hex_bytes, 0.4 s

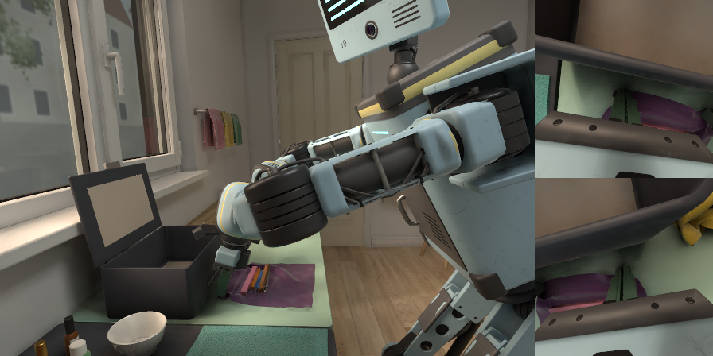R -105 371 896, -30 95 3, 12 0 99, 2. L -130 371 732, -29 96 4, 13 0 99, 2. Base. Camera 389, -1 14 99, 100 5 0

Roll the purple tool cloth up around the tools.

7C17FF7267EAABF7F0F5F7C97F9725807AA4806FFF800800800
